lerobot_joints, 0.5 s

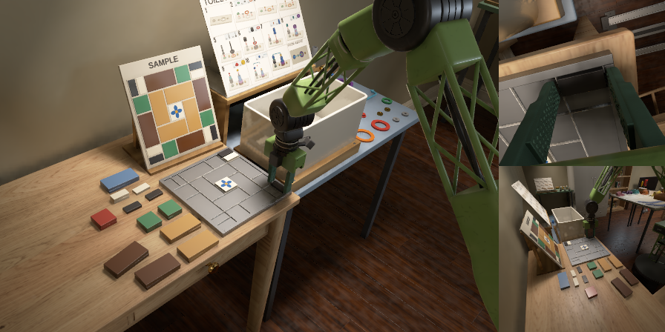R joints 17 42 106 0 32 77, 810 -224 23, 0 0 -100, -100 6 0, 50. Torso joints 533. Base. Camera 242 667 890, 48 -63 -61, -74 -66 10
{"j1.pos": 16.7, "j2.pos": 42.5, "j3.pos": 105.6, "j4.pos": 0.3, "j5.pos": 32.2, "j6.pos": 76.7, "grip.pos": 48, "t1.pos": 532.6, "forward.pos": 0.0, "left.pos": 0.0, "turn_left.pos": 0.0}

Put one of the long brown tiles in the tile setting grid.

{"j1.pos": 11.9, "j2.pos": 40.7, "j3.pos": 105.7, "j4.pos": 0.3, "j5.pos": 33.7, "j6.pos": 80.1, "grip.pos": 48, "t1.pos": 532.7, "forward.pos": 0.1, "left.pos": 0.0, "turn_left.pos": 0.0}
